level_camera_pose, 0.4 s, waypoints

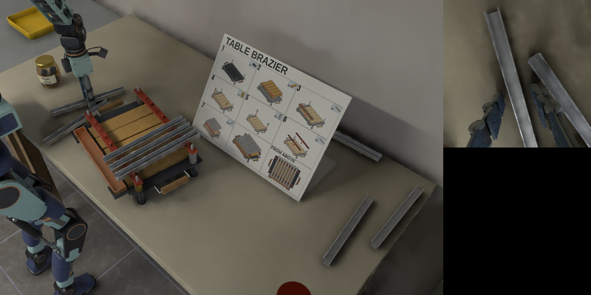R -454 934 1129, 0 100 0, 51 0 -86, 45. Base. Camera 963, 0 72 69, 100 -1 0
R387734532500600500551500414045 B500500500

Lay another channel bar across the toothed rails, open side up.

R387734532500600500551500414010
